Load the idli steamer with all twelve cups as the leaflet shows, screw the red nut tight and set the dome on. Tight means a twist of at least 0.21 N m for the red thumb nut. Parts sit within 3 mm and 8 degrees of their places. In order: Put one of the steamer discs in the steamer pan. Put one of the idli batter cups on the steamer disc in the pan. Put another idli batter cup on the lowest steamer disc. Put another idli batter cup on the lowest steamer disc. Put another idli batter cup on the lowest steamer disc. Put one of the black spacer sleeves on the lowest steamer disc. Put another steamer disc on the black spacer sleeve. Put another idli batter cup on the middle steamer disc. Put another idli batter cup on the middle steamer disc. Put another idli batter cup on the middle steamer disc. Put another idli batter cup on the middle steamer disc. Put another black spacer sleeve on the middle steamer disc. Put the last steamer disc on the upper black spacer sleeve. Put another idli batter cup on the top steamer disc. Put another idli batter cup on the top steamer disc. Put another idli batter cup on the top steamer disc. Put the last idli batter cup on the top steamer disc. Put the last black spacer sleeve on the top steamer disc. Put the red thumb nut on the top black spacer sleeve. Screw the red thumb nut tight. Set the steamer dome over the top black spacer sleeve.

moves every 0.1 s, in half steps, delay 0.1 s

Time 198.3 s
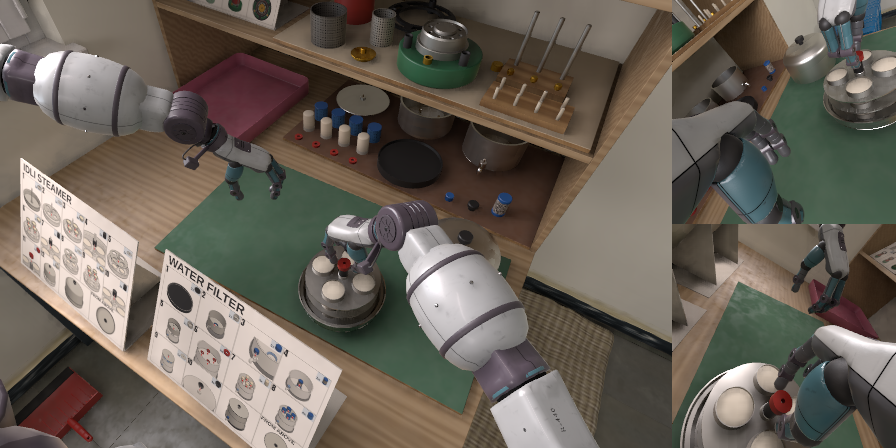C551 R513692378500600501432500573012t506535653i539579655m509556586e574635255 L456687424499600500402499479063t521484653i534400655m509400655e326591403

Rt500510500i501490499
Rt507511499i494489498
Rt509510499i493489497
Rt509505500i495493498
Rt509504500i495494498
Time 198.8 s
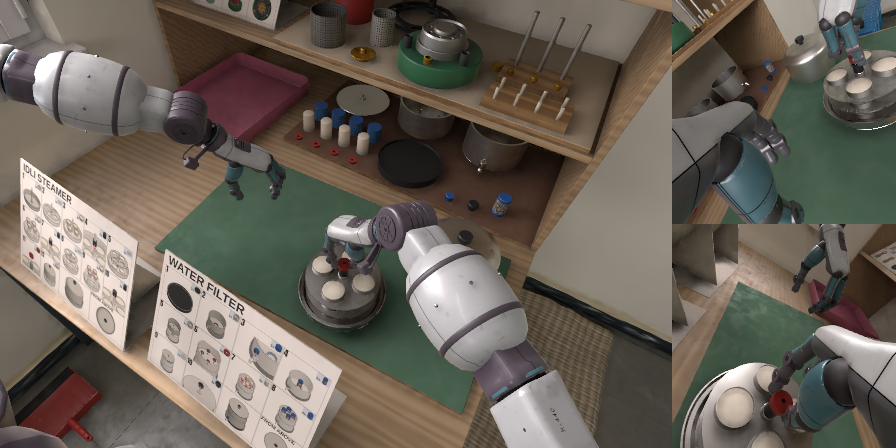C551 R513692377500600501432500573000t505544653i539571654m509556586e574635255 L456687424499600500402499479063t521484653i534400655m509400655e326591403

Rt510503499i494495497
Rt511504498i493495497
Rt512504498i493495497
Rt513506498i493494497
Rt512507498i493493497
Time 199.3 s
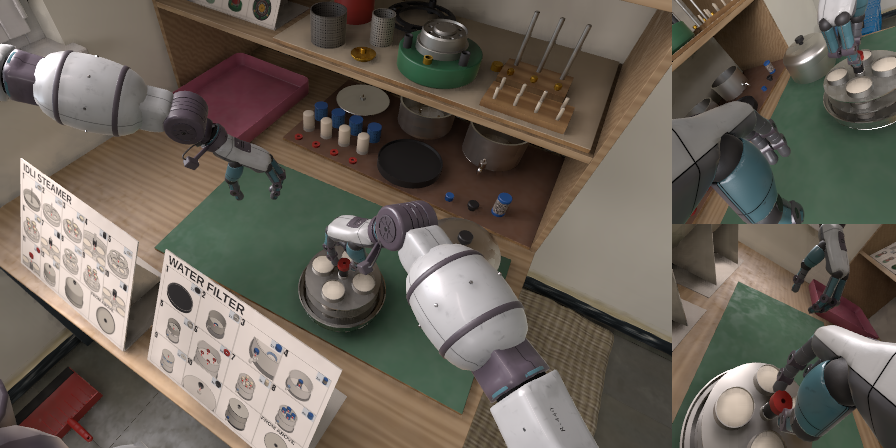C551 R513692378500600501432499573009t514538653i531577655m509556586e574635255 L456687424499600500402499479063t521484653i534400655m509400655e326591403

Rt511508497i494492497
Rt509509497
Rt503497500i497503500
Rt502495500i499506500
Rt499495500i501505500
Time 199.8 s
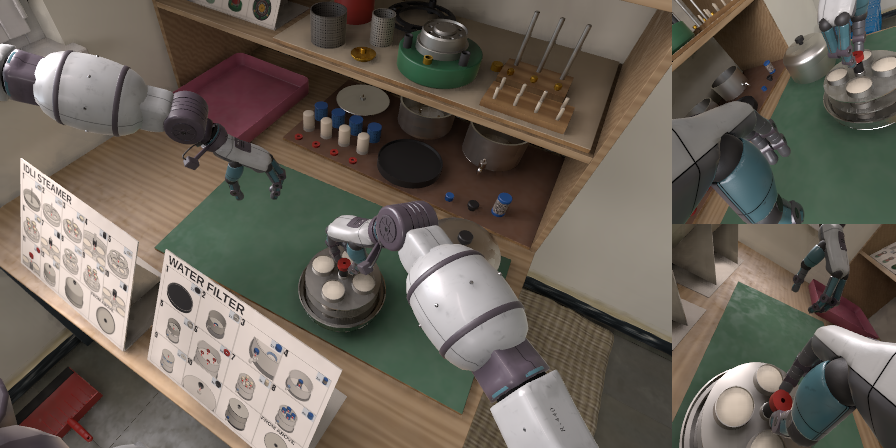C551 R513692378500600501432499573014t521534653i524580654m509556586e574635255 L456687424499600500402499479063t521484653i534400655m509400655e326591403

Rt493498500i508502500
Rt485503500i514497500
Rt482509500i516492500
Rt487510500i512491500
Rt496510499i504491499
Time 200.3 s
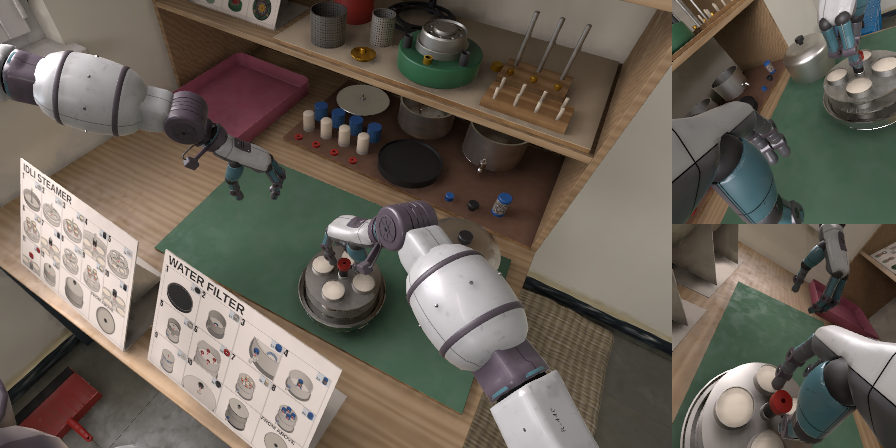C551 R513692378500600501432500573009t503537653i541577655m509556586e574635255 L456687424499600500402499479063t521484653i534400655m509400655e326591403

Rt505511499i497490498
Rt509511499i493489497
Rt509506500i494492498
Rt509504500i495494498
Rt510504500i495494498
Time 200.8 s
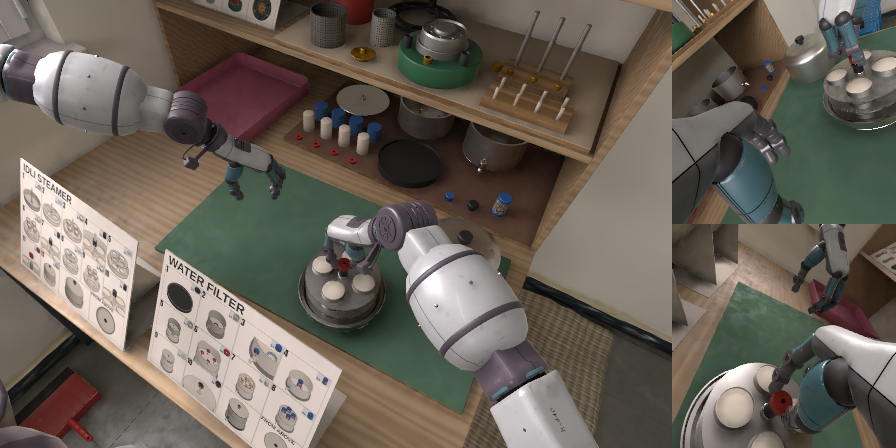C551 R513692378500600501432500573000t505544653i539572654m509556586e574635255 L456687424499600500402499479063t521484653i534400655m509400655e326591403

Rt511504499i494495498
Rt512504498i493495497
Rt513505498i492495497
Rt514507498i492493497
Rt513508497i493492497
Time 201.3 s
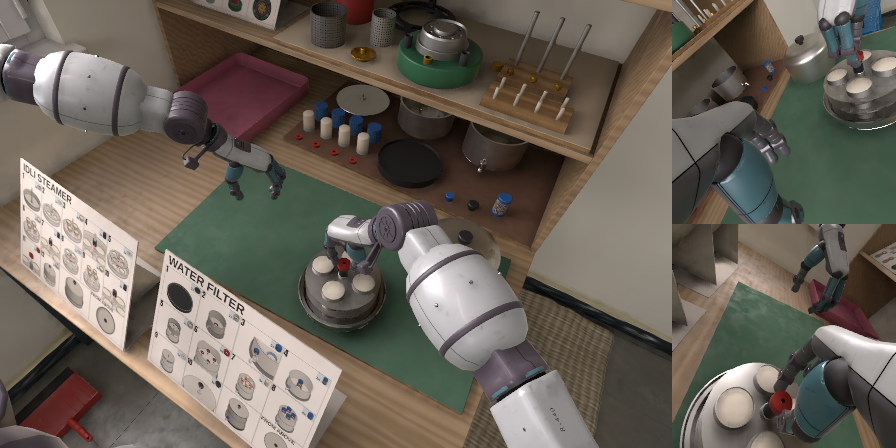C551 R513692378500600501432499573009t513537653i531577655m509556586e574635255 L456687424499600500402499479063t521484653i534400655m509400655e326591403

Rt511510497
Rt505499500i497501500
Rt503496500i499504500
Rt501495500i500505500
Rt496497500i504503500
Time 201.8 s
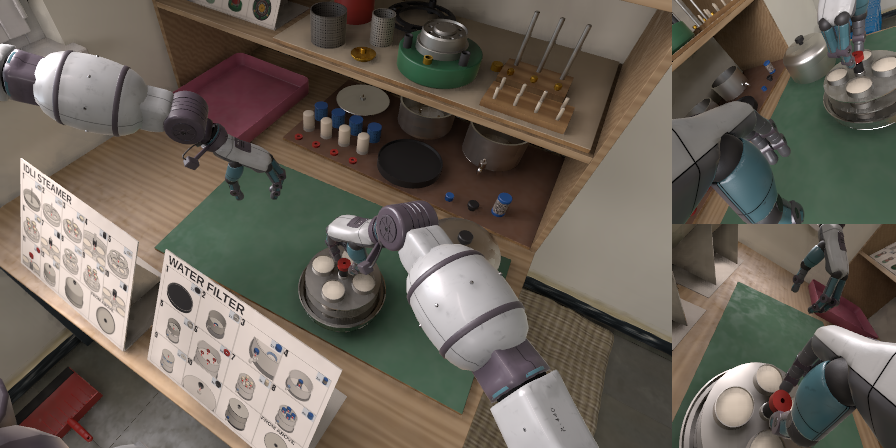C551 R513692378500600501432499573016t521533653i524582655m509556586e574635255 L456687424499600500402499479063t521484653i534400655m509400655e326591403

Rt488501500i511499500
Rt482507500i516494500
Rt484510500i515491500
Rt492510499i508491499
Rt502510499i499490498
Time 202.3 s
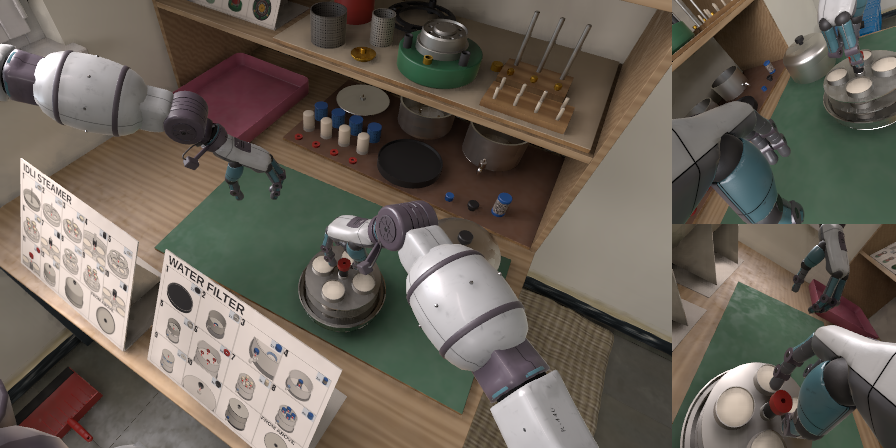C551 R513692378500600501432500573006t502539653i542576655m509556586e574635255 L456687424499600500402499479063t521484653i534400655m509400655e326591403

Rt508511499i494489497
Rt510507500i494491498
Rt509505500i495493498
Rt510504500i495494498
Rt510504499i494494497
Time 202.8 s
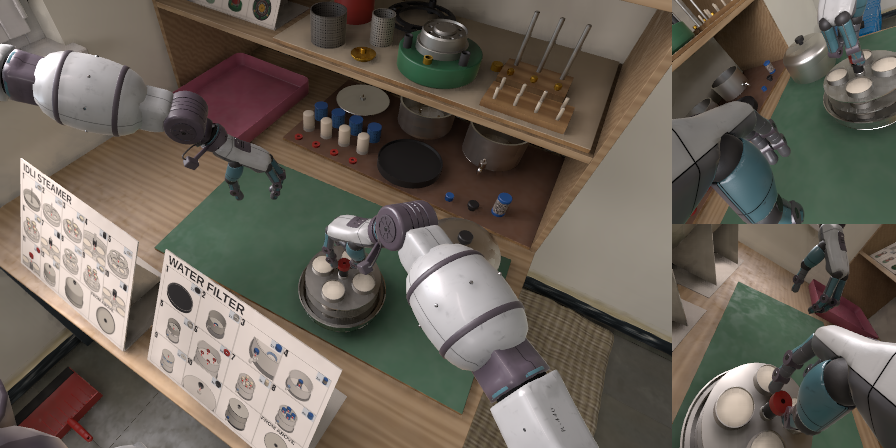C551 R513692378500600501432500573002t507542653i539573654m509556586e574635255 L456687424499600500402499479063t521484653i534400655m509400655e326591403

Rt511505498i493494497
Rt512505498i492494497
Rt512506498i492493497
Rt512507497i493493497
Rt510509497i494492497
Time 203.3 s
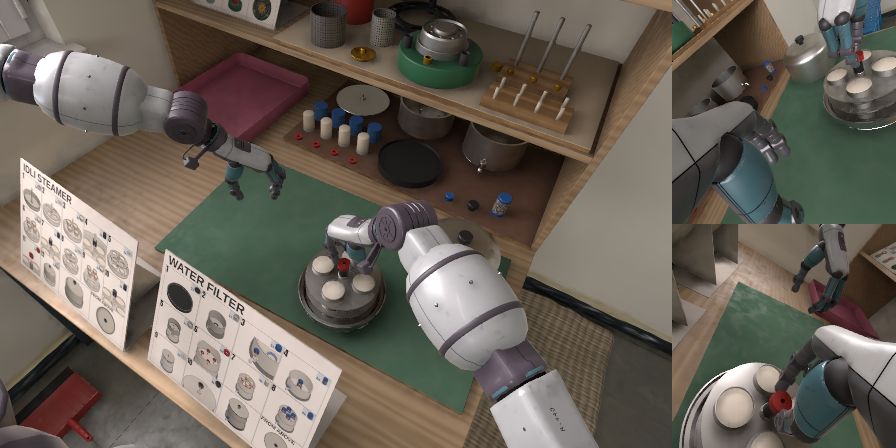C551 R513692378500600501432499573010t517536653i528578654m509556586e574635255 L456687424499600500402499479063t521484653i534400655m509400655e326591403

Rt505498500i495501500
Rt503496500i498504500
Rt501495500i499506500
Rt498496500i502504500
Rt491499500i509501500
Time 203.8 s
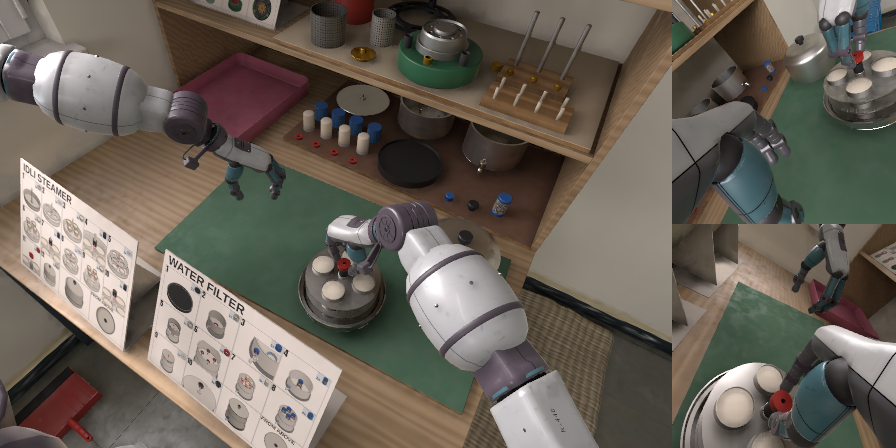C551 R513692377500600501432500573017t522532653i523583654m509556586e574635255 L456687424499600500402499479063t521484653i534400655m509400655e326591403

Rt484505500i515495500
Rt483509500i517491500
Rt489510500i511491500
Rt498510500i502491499
Rt506511499i495489498
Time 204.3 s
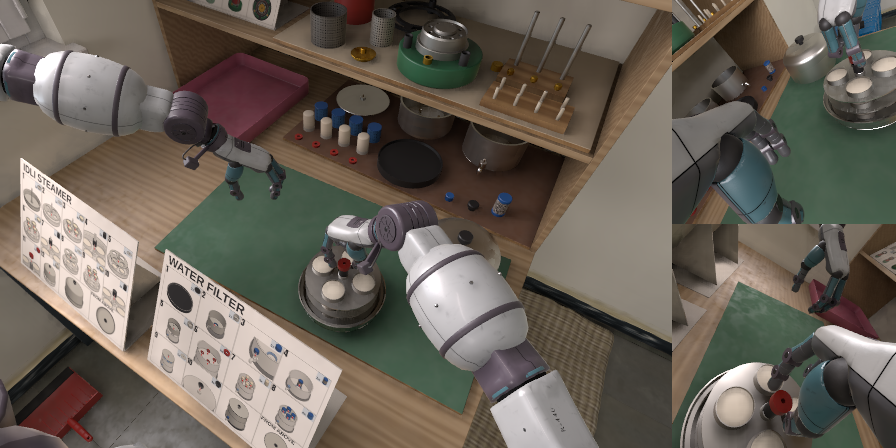C551 R513692378500600501432500573006t502539653i543575655m509556586e574635255 L456687424499600500402499479063t521484653i534400655m509400655e326591403

Rt509511499i493489497
Rt509505500i495493498
Ri495494498
Rt510503499i495495497
Rt511504498i494495497
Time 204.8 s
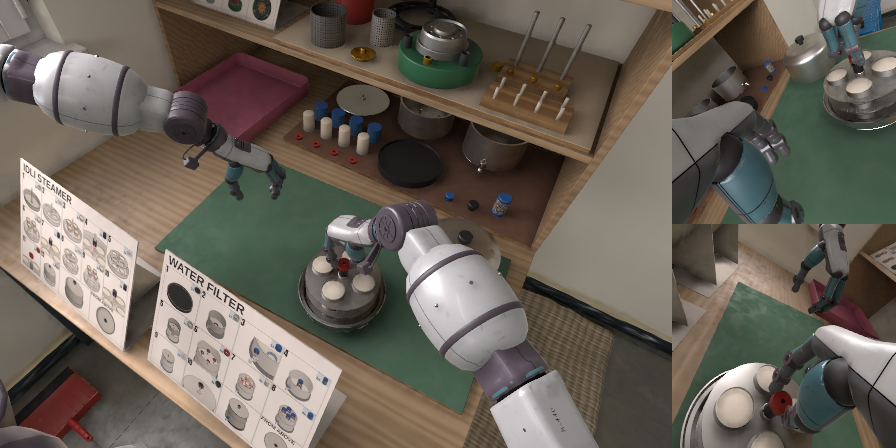C551 R513692378500600501432500573002t507542653i538573655m509556586e574635255 L456687424499600500402499479063t521484653i534400655m509400655e326591403

Rt512504498i492495497
Rt513505498i492494497
Rt513507498i492493497
Rt512508497i494492497
Rt510510497
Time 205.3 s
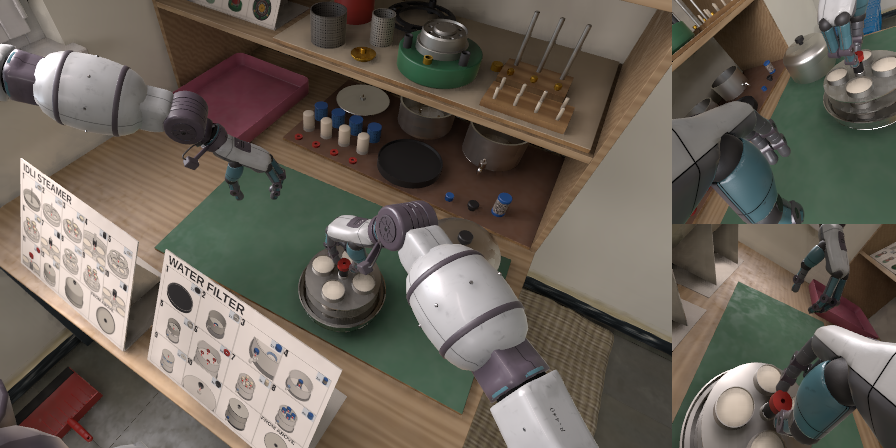C551 R513692378500600501432499573012t518535653i526578654m509556586e574635255 L456687424499600500402499479063t521484653i534400655m509400655e326591403

Rt504498500i497502500
Rt502496500i499505500
Rt500496500i500505500
Rt495498500i506503500
Rt487502500i513498500
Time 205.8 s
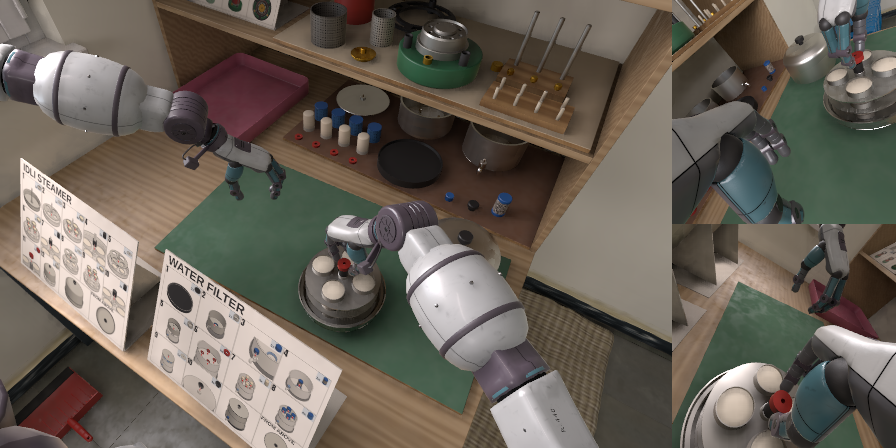C551 R513692377500600501432499573018t521531653i524583654m509556586e574635255 L456687424499600500402499479063t521484653i534400655m509400655e326591403

Rt483507500i517493500
Rt485510500i514491500
Rt494510500i505491500
Rt503511499i497490498
Rt509511499i493488497
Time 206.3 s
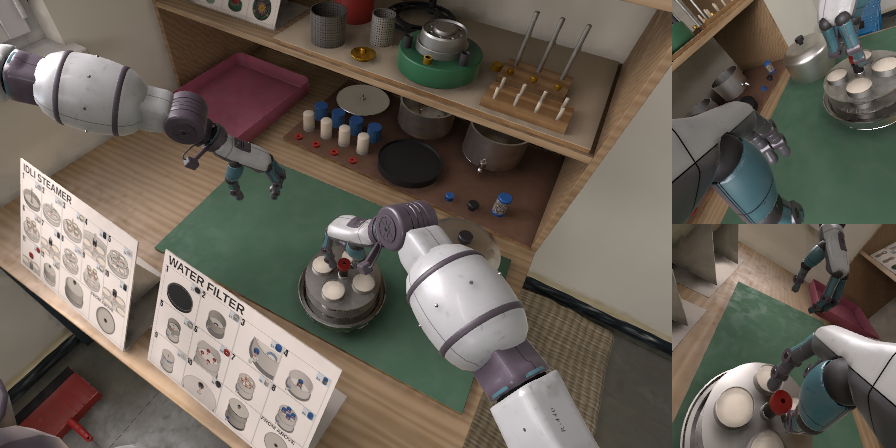C551 R513692378500600501432500573004t502541653i542574655m509556586e574635255 L456687424499600500402499479063t521484653i534400655m509400655e326591403

Rt509506500i494492498
Rt509505500
Rt510505499i495494497
Rt511504499i494494497
Rt512504498i492494497
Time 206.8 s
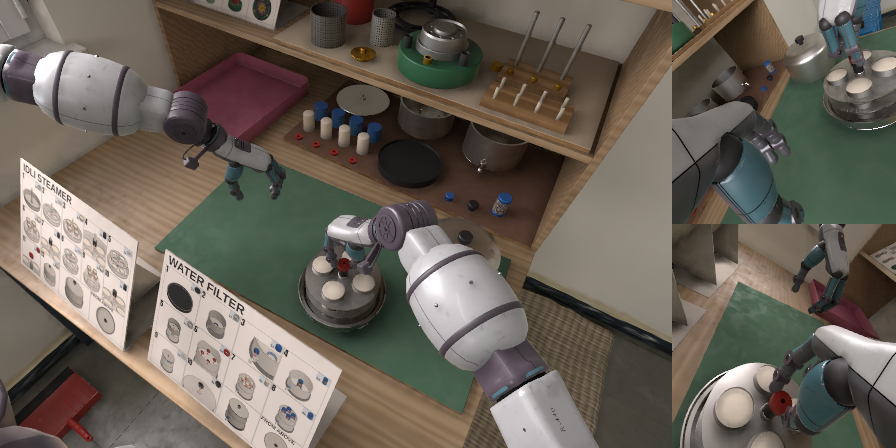C551 R513692378500600501432500573004t507541653i537574654m509556586e574635255 L456687424499600500402499479063t521484653i534400655m509400655e326591403

Rt513505498i492494497
Rt514507498i492493497
R502500499t512508498i493492497
Rt511509497i495491497
Rt504499500i496501500
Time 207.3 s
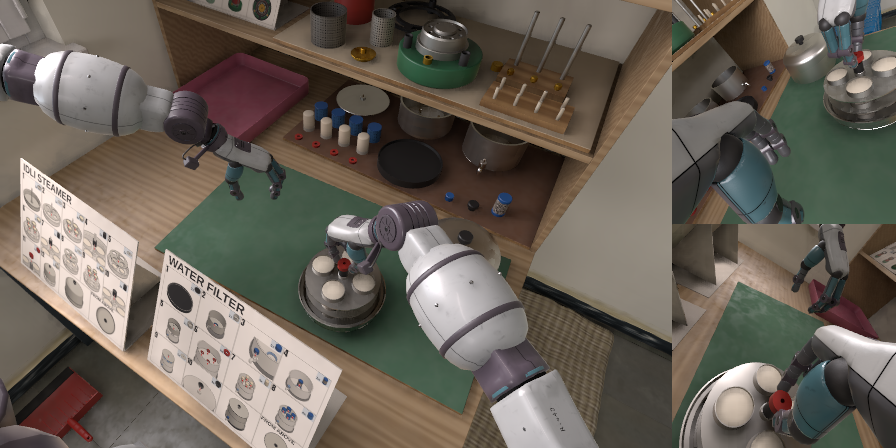C551 R513692378500600501432499573011t519536653i526579655m509556586e574635255 L456687424499600500402499479063t521484653i534400655m509400655e326591403

Rt502496500i499504500
Rt500495500i500505500
Rt497496500i504503500
Rt489500500i510500500
Rt483505500i515494500
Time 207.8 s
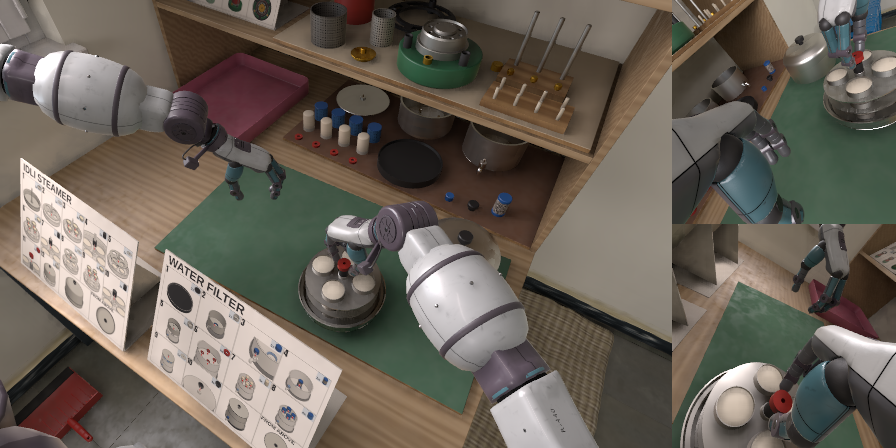C551 R513692377500600501432500573019t520531653i526584655m509556586e574635255 L456687424499600500402499479063t521484653i534400655m509400655e326591403

Rt483510500i515491500
Rt491510499i509491499
Rt500511499i501491498
Rt507511499i495489498
Rt509510499i494489498
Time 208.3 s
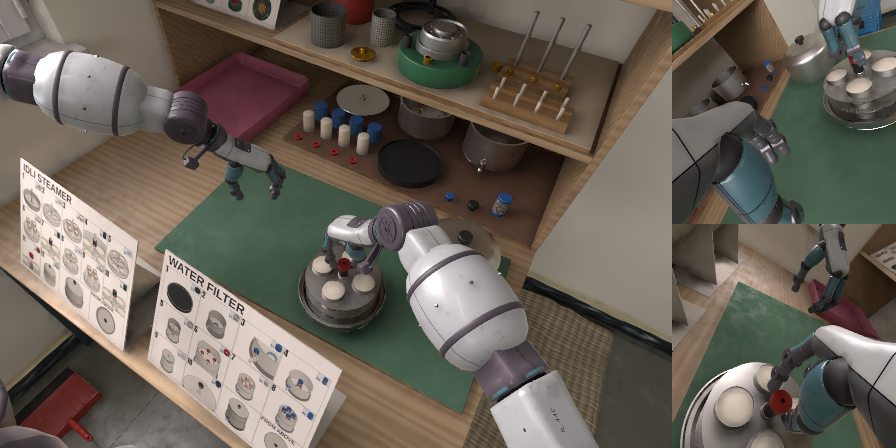C551 R513692378500600501432500573000t505544653i541571654m509556586e574635255 L456687424499600500402499479063t521484653i534400655m509400655e326591403

Rt509504500i495493498
Ri495494498
Rt510503499i494495497
Rt511504499i493495497
Rt512504498i492495497
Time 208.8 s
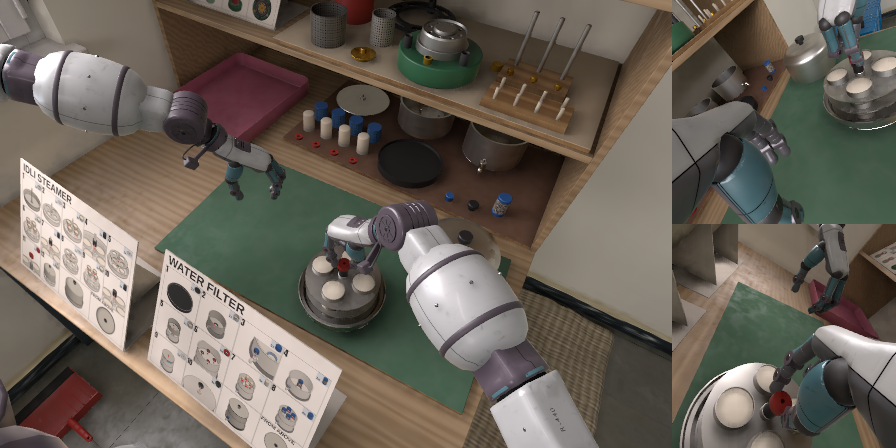C551 R513692378500600501432499573003t508542653i537573655m509556586e574635255 L456687424499600500402499479063t521484653i534400655m509400655e326591403

Rt513505498i492494497
Rt512506497i492493497
Rt511508497i494492497
Rt509509497
Rt504497500i498503500
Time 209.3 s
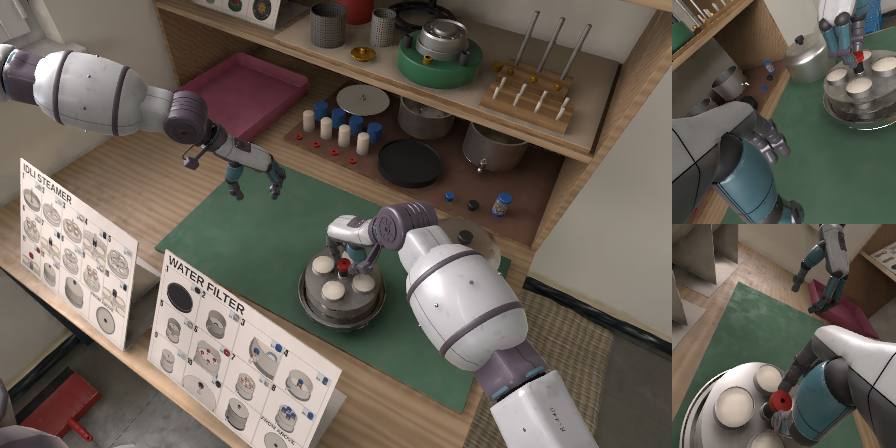C551 R513693378500600501432499573012t520535652i524579654m509556586e574635255 L456687424499600500402499479063t521484653i534400655m509400655e326591403

Rt502495500i499506500
Rt499495500i501505500
R500500500t492498500i507502500
Rt485503500i514497500
Rt482509500i516492500
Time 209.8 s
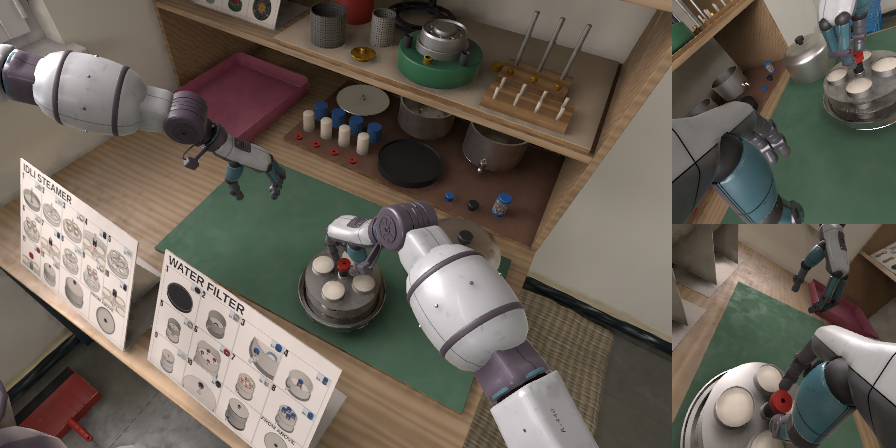C551 R513692378500600501432500573018t514531653i531583654m509556586e574635255 L456687424499600500402499479063t521484653i534400655m509400655e326591403

Rt487510500i512491500
Rt496510500i504491499
Rt505511499i497490498
Rt509511499i494489497
Rt509506500i494492498
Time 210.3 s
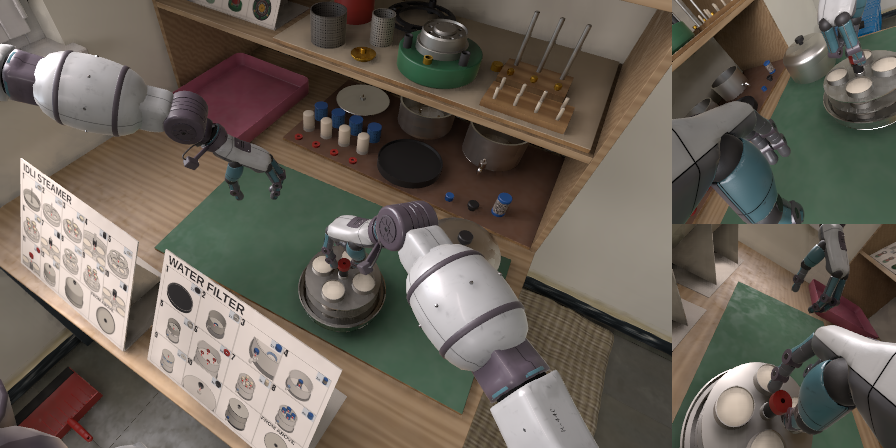C551 R513692378500600501432500573000t505544652i540572654m509556586e574635255 L456687424499600500402499479063t521484653i534400655m509400655e326591403

Rt509504500i495493498
Rt509504500i494494498
Rt511504499i494495497
Rt512504498i492495497
Rt513505498i492494497
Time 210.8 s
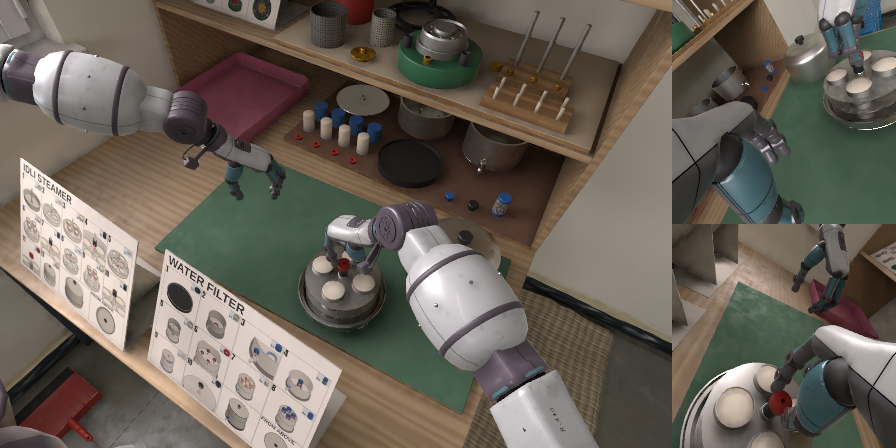C551 R513692378500600501432500573004t508541653i536575654m509556586e574635255 L456687424499600500402499479063t521484653i534400655m509400655e326591403

Rt514506497i492493497
Rt513508497i494492497
Rt511509497i496491497
Rt505498500i497501500
Rt502496500i498504500
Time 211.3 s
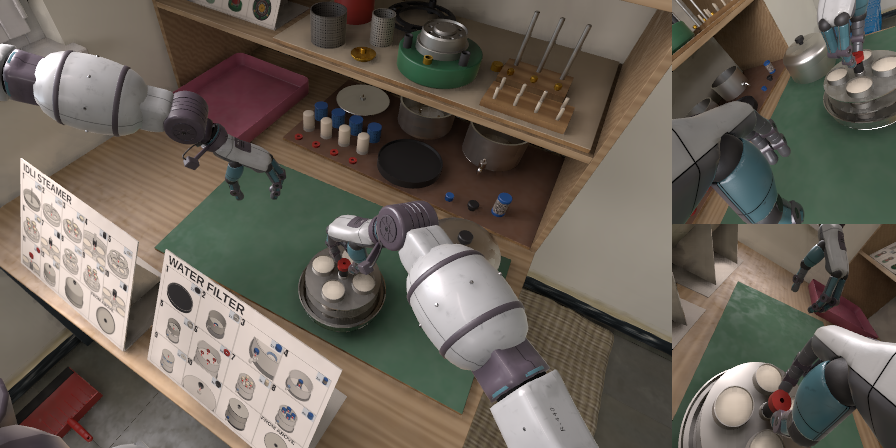C551 R513693378500600501432499573012t520535652i524579654m509556586e574635255 L456687424499600500402499479063t521484653i534400655m509400655e326591403

Rt501495500i500505500
R499500498t496497500i505503500
Rt488501500i512499500
Rt482507500i516494500
Rt484510500i515491500
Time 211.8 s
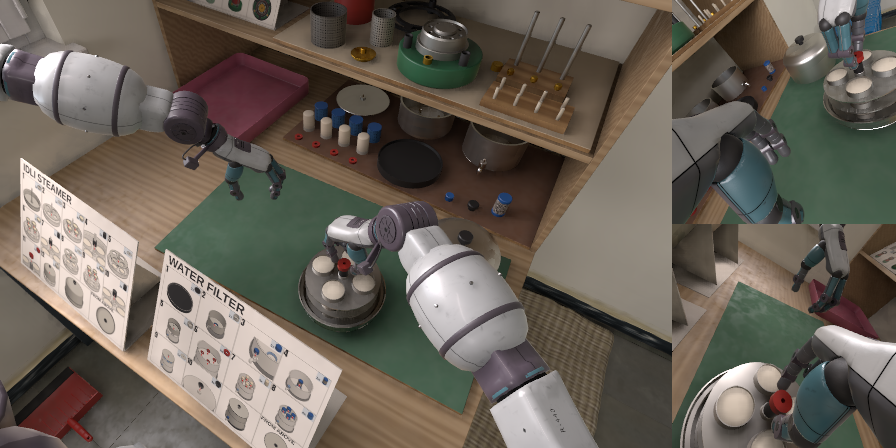C551 R513693378500600501432500573018t514531653i532583655m509556586e574635255 L456687424499600500402499479063t521484653i534400655m509400655e326591403

Rt492510500i507491500
Rt502510500i499490499
Rt508511499i494489497
Rt510507500i494491498
Rt509505500i495493498
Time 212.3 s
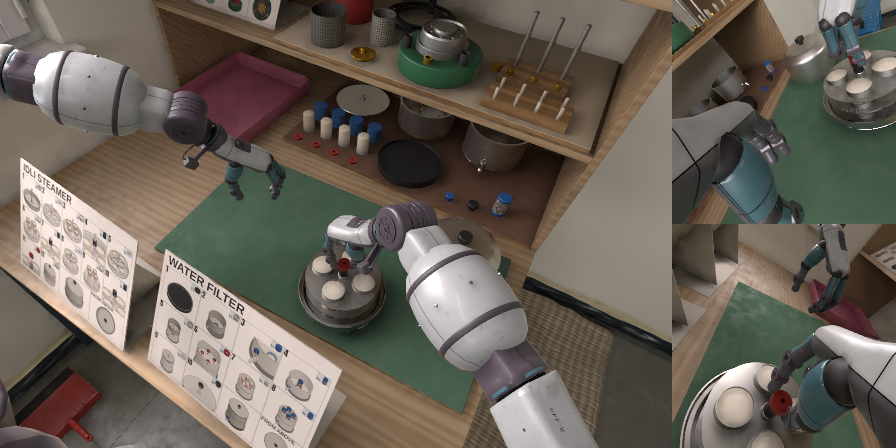C551 R513693378500600501432500573000t505544653i540572654m509556586e574635255 L456687424499600500402499479063t521484653i534400655m509400655e326591403

Rt509504500i494493498
Rt510504499i494494497
Rt511504498i493494496
Rt512505498i492494497
Rt512506498i492493497
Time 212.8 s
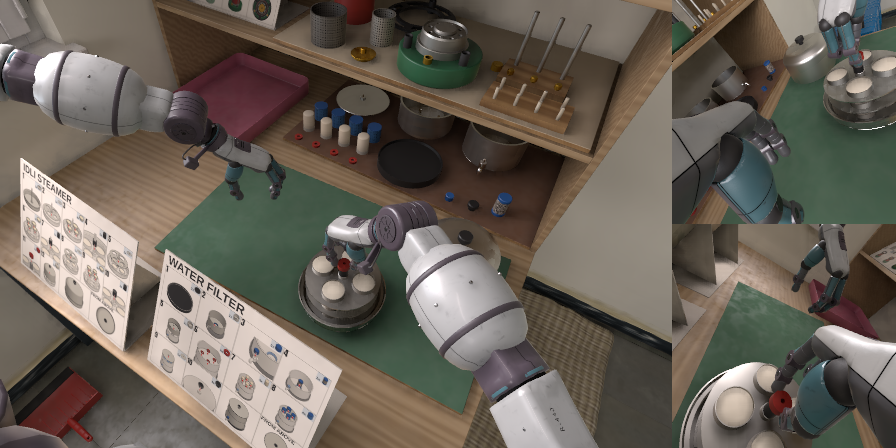C551 R513693378500600501432500573007t512539653i533576655m509556586e574635256 L456687424499600500402499479063t521484653i534400655m509400655e326591403

Rt512507497i493492497
Rt510509497i494491497
Rt505498500i495501500
Rt503496500i498504500
Rt501495500i500506500
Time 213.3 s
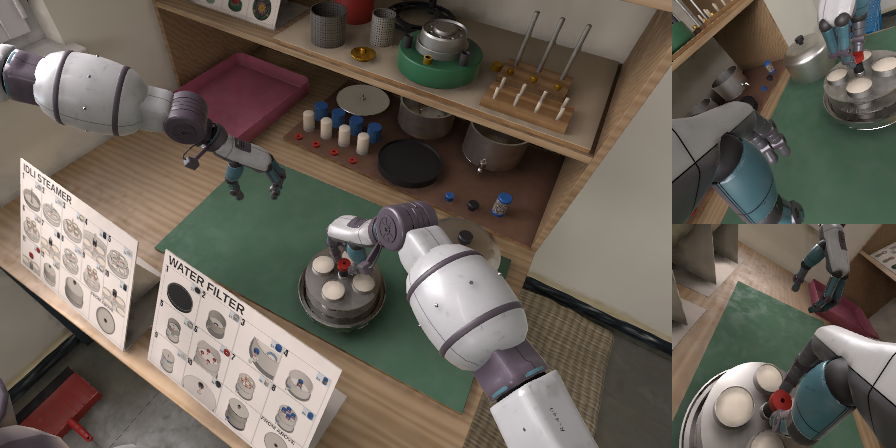C551 R513693378500600501432499573013t521534653i523579655m509556586e574635255 L456687424499600500402499479063t521484653i534400655m509400655e326591403

Rt498496500i503504500
Rt491499500i509501500
Rt484505500i515495500
Rt482509500i516491500
Rt488510500i510491500
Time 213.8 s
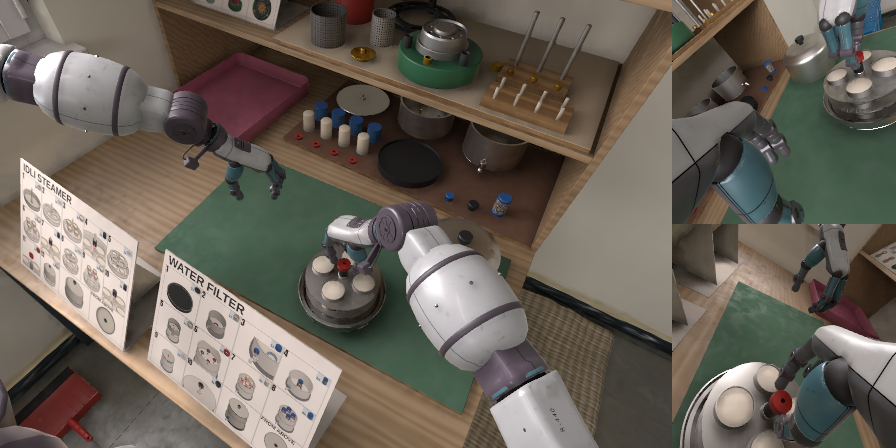C551 R513693378500600501432500573013t507534653i538580655m509556586e574635255 L456687424499600500402499479063t521484653i534400655m509400655e326591403

Rt498510500i502491499
Rt506511499i495489498
Rt509511499i493489497
Rt509505500i495493498
Rt509504500
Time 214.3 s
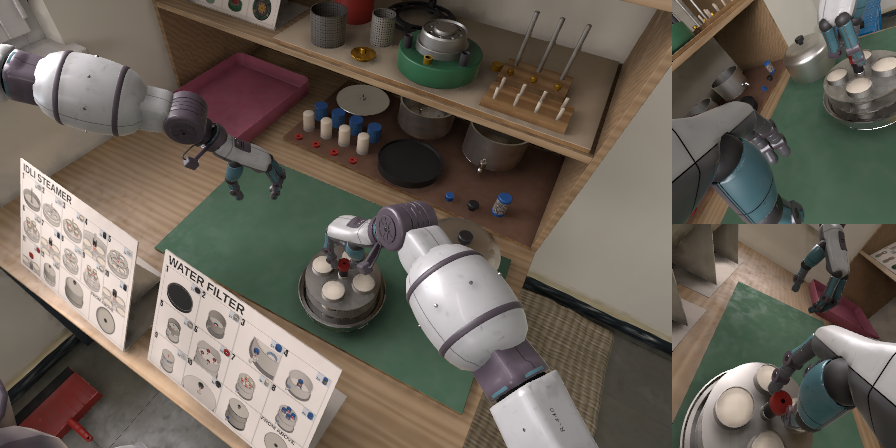C551 R513693378500600501432500573000t505544653i539571655m509556586e574635255 L456687424499600500402499479063t521484653i534400655m509400655e326591403

Rt510503499i495495497
Rt511503498i493495497
Rt512504498i492495497
Rt513505498i492494497
Rt513507498i493493497
